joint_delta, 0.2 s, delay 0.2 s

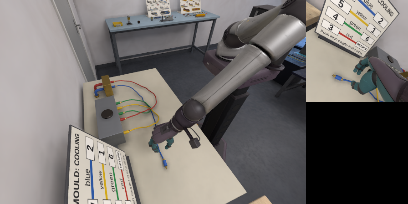R joints -63 63 -38 96 18 8 44, 542 255 85, -3 0 -100, 98 -21 -3, 25, tips 15 27 124, 23 67 125, 6 67 125, -10 40 66, -21 39 59. Torso joints 868. Base. Camera 673 516 648, -24 -67 -70, -94 35 -1

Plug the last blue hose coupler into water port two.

R518512544504472420460500t500500500i500500500m499500500r500500500l500500500 B500500500
